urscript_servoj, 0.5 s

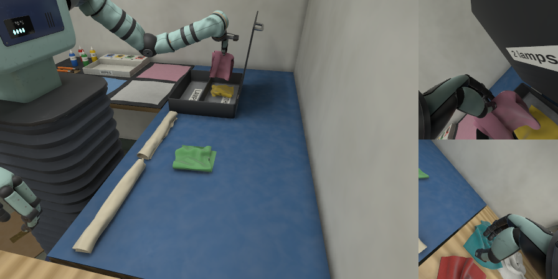R joints -26 94 10 130 72 -51 56, 349 -388 243, 0 0 -100, 100 9 0, 29, tips 12 19 105, 18 60 105, 3 60 105. L joints 24 35 11 84 22 -126 115, 440 587 202, -1 25 -97, 5 -97 -26, 0, tips 13 -35 103, 17 -47 105, 3 -48 104. Torso joints 357. Base. Camera 662 -528 527, -21 79 -58, 97 25 0
servoj([-0.4471, 1.6437, 0.1788, 2.2654, 1.2604, -0.8846, 0.9816]) # right
rq_move(163) # right
set_thumb([0.012, 0.019, 0.105]) # right
set_index([0.018, 0.060, 0.105]) # right
set_middle([0.003, 0.060, 0.105]) # right
servoj([0.4155, 0.6052, 0.1913, 1.4679, 0.3840, -2.2035, 2.0100]) # left
rq_move(254) # left
set_thumb([0.013, -0.035, 0.103]) # left
set_index([0.017, -0.047, 0.105]) # left
set_middle([0.003, -0.048, 0.104]) # left
set_torso([0.357])
set_base([0.000, 0.000, 0.0000])

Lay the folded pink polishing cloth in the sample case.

servoj([-0.4457, 1.6441, 0.1762, 2.2651, 1.2593, -0.8843, 0.9821]) # right
set_thumb([0.013, 0.018, 0.105]) # right
set_middle([0.003, 0.061, 0.105]) # right
servoj([0.3818, 0.7051, 0.0637, 1.2699, 0.2958, -1.9220, 2.0297]) # left
rq_move(255) # left
set_thumb([0.014, -0.043, 0.100]) # left
set_index([0.018, -0.041, 0.102]) # left
set_middle([0.003, -0.047, 0.103]) # left
set_base([0.000, 0.000, 0.0001])
